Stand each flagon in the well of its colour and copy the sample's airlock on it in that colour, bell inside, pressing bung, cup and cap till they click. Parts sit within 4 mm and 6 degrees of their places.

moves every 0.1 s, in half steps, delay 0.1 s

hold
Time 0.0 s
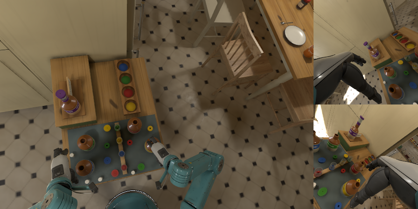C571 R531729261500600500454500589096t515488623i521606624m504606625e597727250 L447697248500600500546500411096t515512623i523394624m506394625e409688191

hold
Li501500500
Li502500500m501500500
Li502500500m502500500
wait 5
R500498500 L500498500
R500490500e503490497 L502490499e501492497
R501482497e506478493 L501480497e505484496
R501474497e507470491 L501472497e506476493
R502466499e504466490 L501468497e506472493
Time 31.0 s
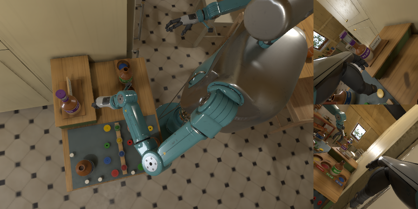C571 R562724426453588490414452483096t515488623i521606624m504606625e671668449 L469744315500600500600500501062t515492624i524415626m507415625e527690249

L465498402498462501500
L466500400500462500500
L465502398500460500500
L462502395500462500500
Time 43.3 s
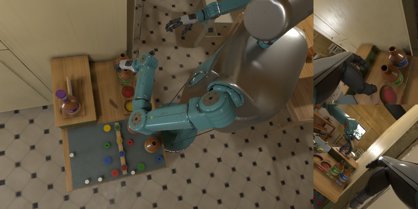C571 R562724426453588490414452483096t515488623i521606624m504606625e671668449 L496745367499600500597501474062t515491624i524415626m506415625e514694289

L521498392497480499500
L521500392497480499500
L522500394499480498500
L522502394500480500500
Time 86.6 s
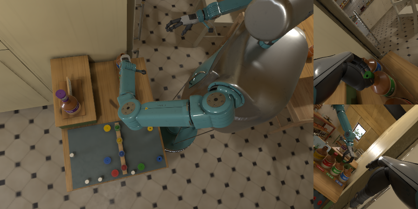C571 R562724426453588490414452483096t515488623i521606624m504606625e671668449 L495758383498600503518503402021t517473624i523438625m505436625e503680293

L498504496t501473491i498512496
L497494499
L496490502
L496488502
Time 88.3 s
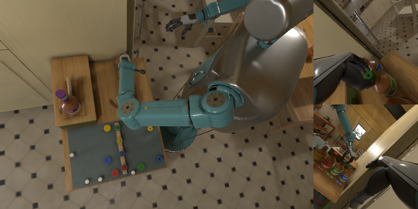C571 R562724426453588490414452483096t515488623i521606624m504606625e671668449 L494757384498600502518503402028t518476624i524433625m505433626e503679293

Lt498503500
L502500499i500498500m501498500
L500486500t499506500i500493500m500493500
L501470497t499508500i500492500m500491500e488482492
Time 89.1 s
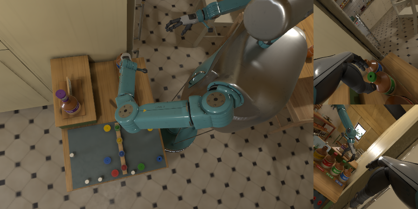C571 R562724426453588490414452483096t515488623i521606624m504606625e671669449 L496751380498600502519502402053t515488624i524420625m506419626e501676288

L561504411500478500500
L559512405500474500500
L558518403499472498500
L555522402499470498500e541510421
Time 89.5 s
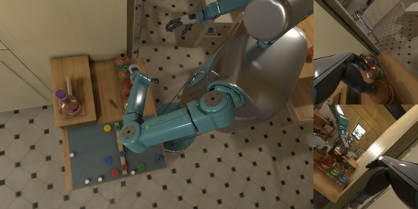C571 R562724426453588490414452483096t515488623i521606624m504606625e671668449 L509751360498600502536502407054t515488624i524419625m506418626e509682265

L553528401499468498500e543506426
L550530400497466499500e546504432
L546534401497466499500
L544538400500468500500
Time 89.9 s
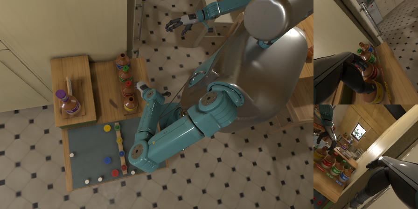C571 R562724426453588490414452483096t515488623i521606624m504606625e671668449 L519756342499600501555501416054t515488624i524419625m506418626e516683253

L539542400500468500500
L538546402499470498500
L533554405497472499500
L530560408497474499500e531498475
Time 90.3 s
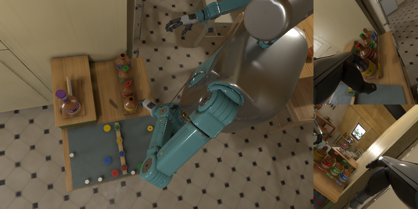C571 R562724426453588490414452483096t515488623i521606624m504606625e671668449 L527764321499600501573501431054t515488624i524419625m506418626e526682241

L523568419500478500500e526508485
L517572437500482500500
L510562461
L504544483
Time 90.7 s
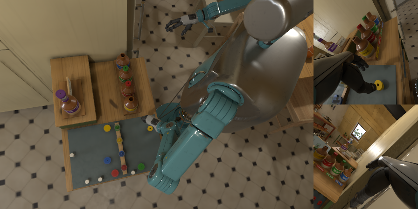C571 R562724426453588490414452483096t515488623i521606624m504606625e671669449 L532778304500600500583501444054t515488624i524419625m506418626e532683238

L500524496
hold
hold
hold
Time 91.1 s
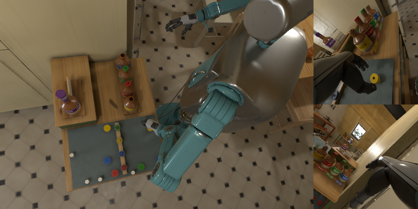C571 R562724426453588490414452483096t515488623i521606624m504606625e671669449 L533784301500600500584500445054t515488624i524419625m506418626e534686239

hold
L500520500t500493500i500506500m500506500
L503538501t500488500i500511500m500512500
L503540501t500488500i500512500m500513500
L500530500500498500500t500489500i500512500m500513500
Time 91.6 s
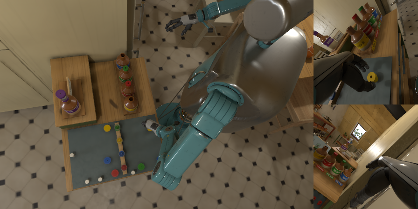C571 R562724426453588490414452483096t515488623i521606624m504606625e671669449 L533789301500600500584500445038t515480625i524427625m506427626e535688240

L500518500t500490500i500512500m500513500
Lt500502500i500506500m500503500
Lt500494498i500501499m500503498
Lt502482494i499505497m500507495
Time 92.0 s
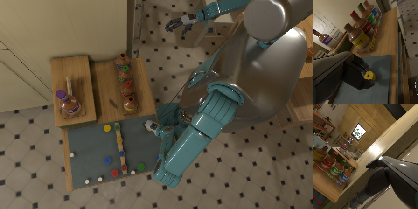C571 R562724426453588490414452483096t515488623i521606624m504606625e671669449 L533792302499600500584500446026t515477625i524436626m506435626e537691242

Lt503471490i498510496m499512494
Lt503472490i498512496m499513494
Lt502476492m499513495
Lt501482495i498509498m500511496
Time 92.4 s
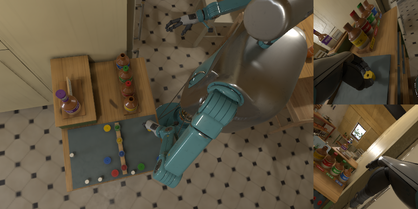C571 R562724426453588490414452483096t515488623i521606624m504606625e671669449 L533792302500600500584500446022t516473624i524436625m506435625e537691242

hold
hold
L500484500i499509497
L498466501
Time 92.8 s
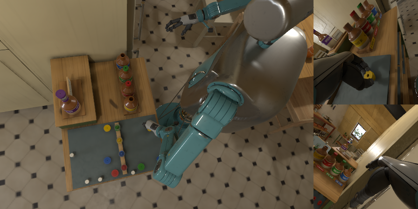C571 R562724426453588490414452483096t515488623i521606624m504606625e671669449 L533792302500600500584500446023t516473624i523436625m506435625e537691242

L491440510500494500500
L482422520500486500500e474468489
L470414534500480500500t502479493
L462416544500476500500t502476492i498510497m500512495
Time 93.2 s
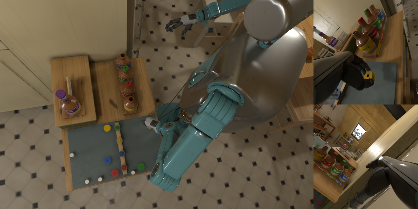C571 R562724426453588490414452483096t515488623i521606624m504606625e671668449 L530776305500600500588500453022t515473624i524437625m506435625e532684239

L456422552500472500500t502474491i498511497m499513495
L450426557500470500500t502473490m499514494
L448432562500470500500i498512496
L445436566500470500500t501480494i499508497m500511496e475528551
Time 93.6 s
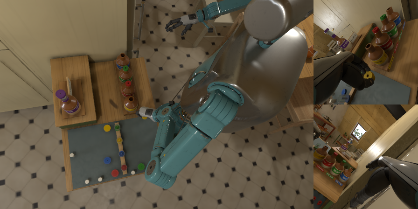C571 R562724426453588490414452483096t515488623i521606624m504606625e671668449 L521762316500600500596500470022t516472624i523437625m506435625e529685241

L444440568500472500500t501482495
L442446569500474500500
L446458563500480500500
L453470554500486500500
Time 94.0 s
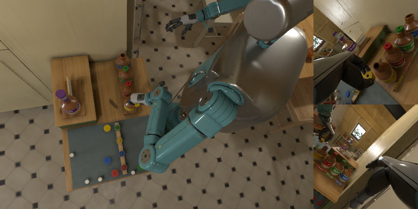C571 R562724426453588490414452483096t515488623i521606624m504606625e671669449 L509750330500600500599500490022t516473624i524437625m506435625e524691253

L466488540501492502500
L479504524
L491506510
hold
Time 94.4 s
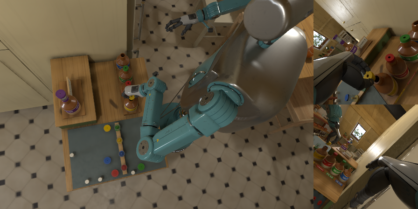C571 R562724426453588490414452483096t515488623i521606624m504606625e671669449 L503748337500600500600500495022t516473624i524437625m506435625e522694262

hold
L500502500
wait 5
L502500499
hold
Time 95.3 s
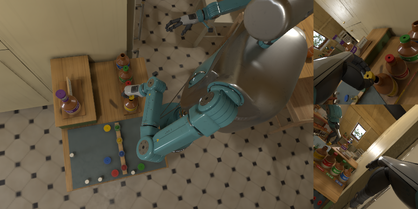C571 R562724426453588490414452483096t515488623i521606624m504606625e671668449 L503748337500600500600500495022t516473624i524437625m506435625e522695262

hold
hold
L498516501496500500500
L499530503492500501500e500508517
L500530504
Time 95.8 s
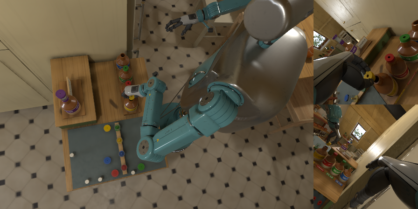C571 R562724426453588490414452483096t515488623i521606624m504606625e671668449 L503750337500600499600500495022t515473624i524437625m506435625e522695263

L499522503
L500518500
L499514498
Lt500481494i499507498m500510496
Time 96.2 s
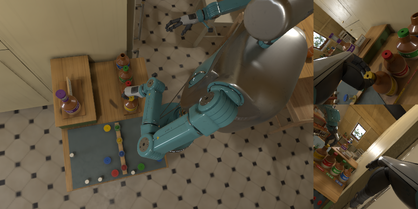C571 R562724426453588490414452483096t515488623i521606624m504606625e671668449 L503755337499600497600501495022t516473624i524437625m506435625e523696265

L500502500
hold
hold
L500500500500516500500
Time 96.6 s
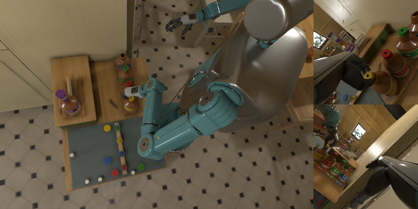C571 R562724426453588490414452483096t515488623i521606624m504606625e671668449 L503756337499600497600501495022t515473624i524437625m506435625e523697265

L500500500500532500500
L500500500500540500500
L500500500500540500500
L500498500500540500500t501478493i498508498m500512495
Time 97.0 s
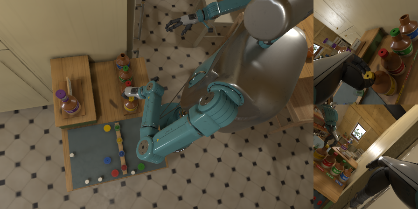C571 R562724426453588490414452483096t515488623i521606624m504606625e671668449 L503756337499600497597501476022t515473624i524437625m506435625e522693261

L500498500500540500500t501475492i498510497m500513495
L500500500502540499500t501477492i499509497e482466477
L501502497501536497500t503476492m499514494
L500504500499524498500t502473491i498510497m499515494
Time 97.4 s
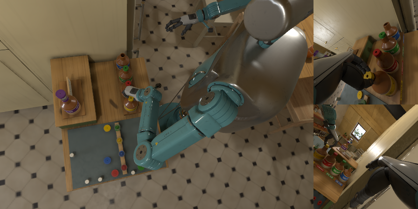C571 R562724426453588490414452483096t515488623i521606624m504606625e671668449 L503756338497600497586501449022t515473624i524438625m507435625e519687256

L500506500500512500500
L500506500
L500506500500502500500i499511496
hold
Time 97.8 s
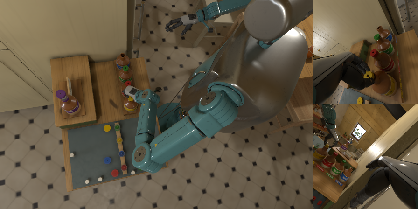C571 R562724426453588490414452483096t515488623i521606624m504606625e671668449 L503756338497600498580501440021t517472624i523437625m507435625e517685254

hold
L501512497t498474491
L501518497
L503522497
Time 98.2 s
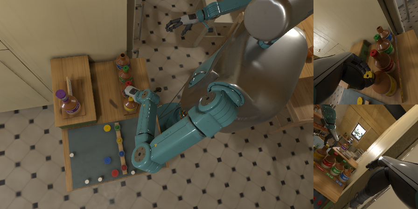C571 R562724426453588490414452483096t515488623i521606624m504606625e671668449 L503756338497600498579501439021t518472624i524437625m507435625e518685254

L503524497
L505526496
L504528494t501474490i498511496
hold
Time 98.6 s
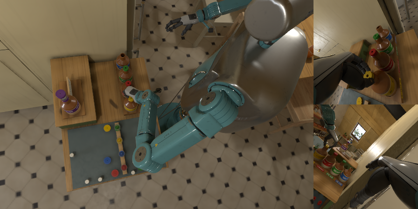C571 R562724426453588490414452483096t515488623i521606624m504606625e671668449 L503758338497600498579502439021t518472624i524437624m507436625e518686254

L505520496
L503508497
L500496500
L498492501
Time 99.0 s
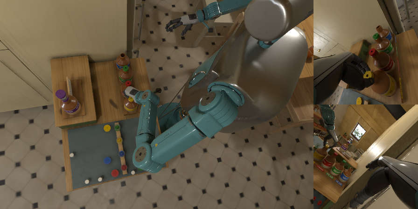C571 R562724426453588490414452483096t515488623i521606624m504606625e671669449 L503758337497600498579501439021t518472623i524437624m507435625e518685254

L500490500
hold
hold
hold
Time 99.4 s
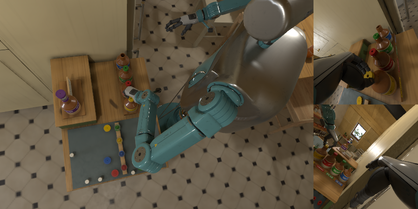C571 R562724426453588490414452483096t515488623i521606624m504606625e671668449 L503757337498600497579500439021t518472624i524437624m507435625e518685254

Lt500475492i498511497m499514494
L500498500t500488497i499505499m499507498
L501504497t500501500i500500499m500501500
Li500499500m500499500
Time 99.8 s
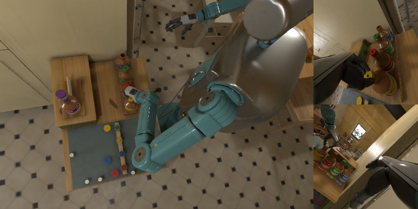C571 R562724426453588490414452483096t515488623i521606624m504606625e671668449 L503757337498600498579501439022t518473624i524437625m506435626e518685254

Lt500501500i500498500m501498500
Lt500501500i500498500m500497500
Lt499503500i500497500m500497500
L499502498t498505500i500493500m500494500
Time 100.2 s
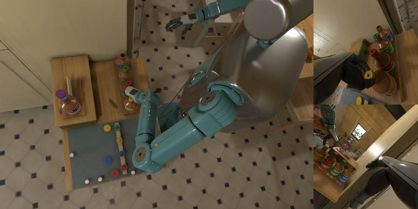C571 R562724426453588490414452483096t515488623i521606624m504606625e671668449 L503758337498600498579501439028t519476624i524434625m507432626e518685254

Lt497505500i500492500
Lt497502500i500496500
L500498500t498502500i500498500m500497499
L500484500t499507500i500494500m499493499
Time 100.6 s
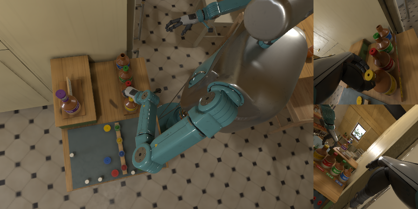C571 R562724426453588490414452483096t515488623i521606624m504606625e671668449 L503758337498600498579500439038t516480624i524427625m507427626e518685254

L502470499t500508501i500492501m499492500
L508466488500498500500t500506500m500494500
L515470472500496500500
L528482446500488500500
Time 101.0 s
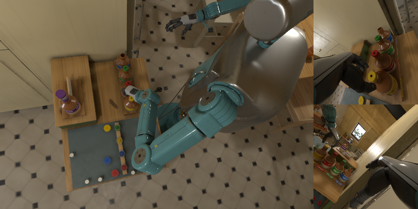C571 R562724426453588490414452483096t515488623i521606624m504606625e671668449 L504753336497600498580501440053t515487625i524419626m506419625e517683252

L540494423500480500500
L550508411500472500500e525472449
L551516408502468499500
L548522411501464497500
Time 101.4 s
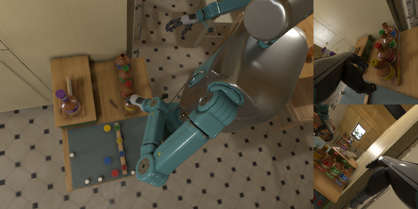C571 R562724426453588490414452483096t515488623i521606624m504606625e671668449 L511751322498600498587501451054t515488624i524419626m507419625e521678242

L546524417499462498500
L543526420500462500500
L542528423500462500500
L542528423500462500500
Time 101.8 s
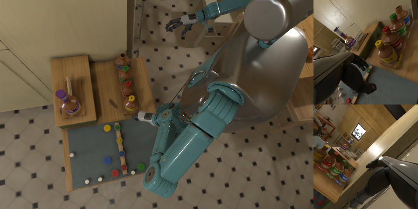C571 R562724426453588490414452483096t515488623i521606624m504606625e671668449 L521756304499600499597501476054t515488624i524419626m507419625e527675235

L541528425500462500500
L541530425500462500500
L542532427500464500500e518504491
L543536424500464500500
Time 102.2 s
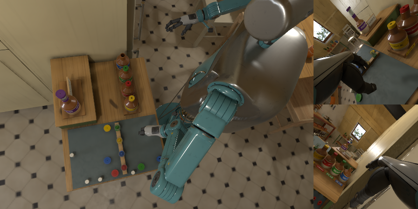C571 R562724426453588490414452483096t515488623i521606624m504606625e671668449 L530762287500600499600501503054t515488624i524419626m507419625e533675231

L541538421500462500500
L546544417499462498500
L546550417499466498500
L542556423500472500500
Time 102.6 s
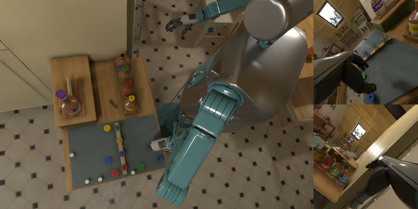C571 R562724426453588490414452483096t515488623i521606624m504606625e671668449 L539770271500600499595500530054t515488624i524419626m507419625e538676229

L535556436500478500500
L524548458500486500500
L513538478
L503520492
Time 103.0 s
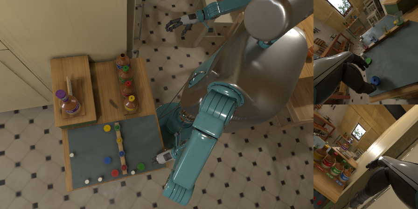C571 R562724426453588490414452483096t515488623i521606624m504606625e671668449 L546781257500600500589500545054t515488624i524419626m507419625e544680229

hold
L500500500
hold
hold
L501522502t500493500i500506499m500505500
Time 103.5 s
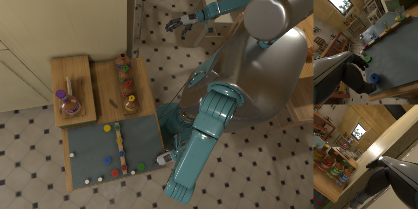C571 R562724426453588490414452483096t515488623i521606624m504606625e671668449 L546784256500600500589500546054t515488624i524419626m507419625e545681229

L499540503502502499500t500488500i500511499m500511500
L498542501t500488500i500512500m500512500e507526517
L498532501t500489500i500511500m500512500
L500520500t500491500i500511500m500512500
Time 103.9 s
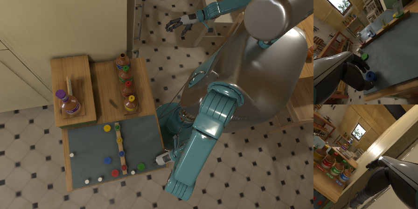C571 R562724426453588490414452483096t515488623i521606624m504606625e671669449 L546792256500600500589499545029t515475624i524432625m507432625e547686232

Lt500491500m500510500
Lt500496499i499502499m500501499
Lt502485495i498506497m499505496
Lt503474490i498511496m499510494
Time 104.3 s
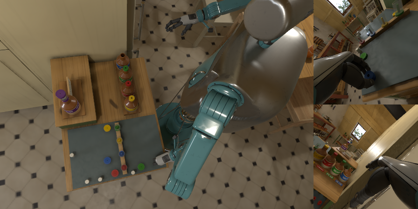C571 R562724426453588490414452483096t515488623i521606624m504606625e671668449 L546792256500600500589500545024t515474624i524434625m507435625e547686233

Lt503473490i498513496m499512495
Lt503473490i498515495m499513495
hold
Lm500513495
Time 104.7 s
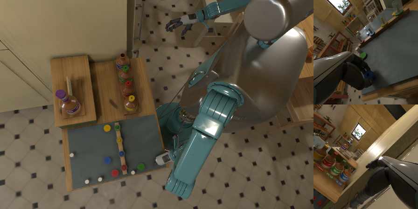C571 R562724426453588490414452483096t515488623i521606624m504606625e671668449 L546792256500600500589499545022t515472624i524434625m506435625e547686233

L499490503
L498472505
L494454522
L488440546500504500500
